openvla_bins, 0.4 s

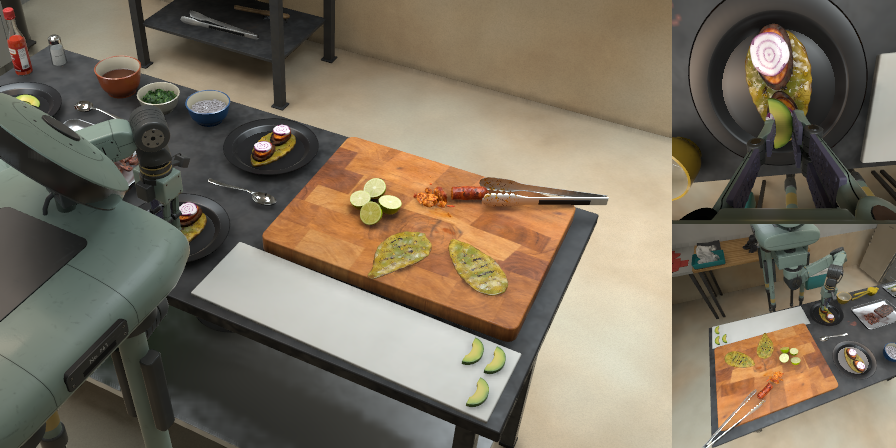R -356 4 1780, -1 76 65, 82 37 -42, 21. Base. Camera 1228, 1 -75 -66

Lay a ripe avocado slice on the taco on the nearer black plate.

128 128 128 129 129 127 59 128 128 128
